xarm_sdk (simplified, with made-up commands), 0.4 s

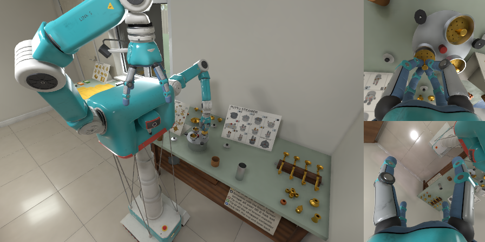R 365 -209 787, 0 0 -100, 0 100 0, 126, tips 0 -73 123, 72 0 123, 0 72 123, -72 0 123. L 184 477 182, 1 0 -100, -53 -85 -1, 6, tips 0 12 123, 10 0 123, 0 -7 122, -9 0 123. Base. Camera 695 -490 970, -51 66 -55, 79 61 0
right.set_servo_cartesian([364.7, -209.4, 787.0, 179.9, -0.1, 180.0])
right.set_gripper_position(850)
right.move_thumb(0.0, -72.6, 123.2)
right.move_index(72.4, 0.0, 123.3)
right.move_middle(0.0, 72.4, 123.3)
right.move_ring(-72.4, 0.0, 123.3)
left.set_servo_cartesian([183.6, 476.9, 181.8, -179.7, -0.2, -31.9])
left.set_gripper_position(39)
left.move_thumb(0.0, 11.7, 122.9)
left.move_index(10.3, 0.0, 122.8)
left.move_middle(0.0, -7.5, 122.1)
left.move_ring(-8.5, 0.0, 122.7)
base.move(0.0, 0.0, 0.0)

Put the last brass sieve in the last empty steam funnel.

right.set_servo_cartesian([364.6, -209.3, 787.0, 179.9, -0.1, 180.0])
right.move_thumb(0.0, -72.5, 123.2)
right.move_index(72.3, 0.0, 123.3)
right.move_middle(0.0, 72.3, 123.3)
right.move_ring(-72.3, 0.0, 123.3)
left.set_servo_cartesian([183.4, 476.3, 166.2, -179.7, -0.1, -31.9])
left.set_gripper_position(0)
left.move_thumb(0.0, -15.2, 102.1)
left.move_index(-24.7, 4.0, 91.8)
left.move_middle(0.0, 22.5, 97.1)
left.move_ring(25.5, 4.0, 92.7)
base.move(-0.1, 0.0, 0.0)
